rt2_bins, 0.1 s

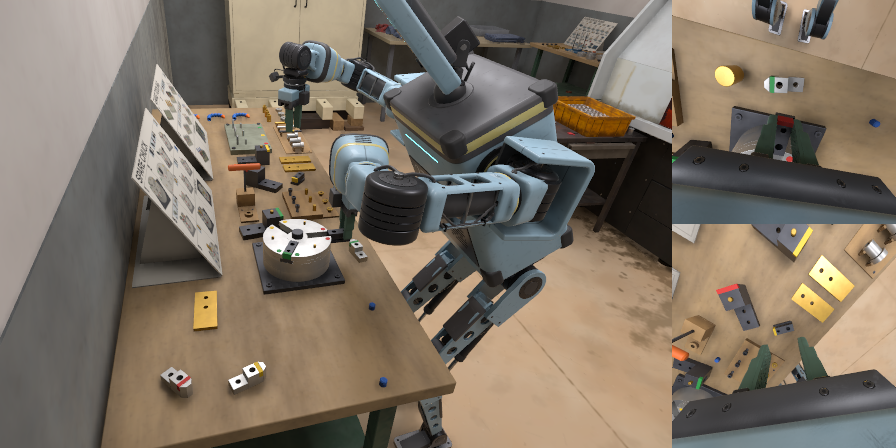R 379 -433 183, 0 -1 -100, -67 -74 0, 39. L 347 26 84, 1 0 -100, -1 100 0, 20. Base. Camera 672 862 661, -29 -80 -53, -95 29 8

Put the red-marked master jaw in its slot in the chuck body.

0 128 128 128 128 128 128 165 133 128 128 129 130 126 220 128 128 128
